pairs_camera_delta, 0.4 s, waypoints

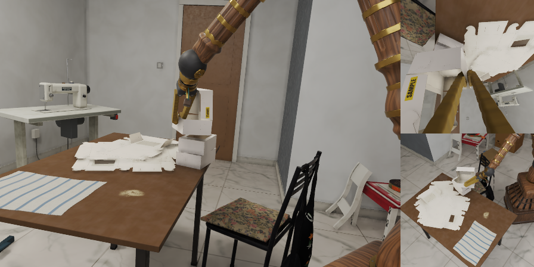R -92 -64 1211, -21 52 83, -97 3 -26, 0. Camera 415, 7 -98 -20

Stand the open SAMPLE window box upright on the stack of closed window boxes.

position x=+15 y=-12 z=+77 rotation rx=-0.7 ry=+24.3 rz=+4.1
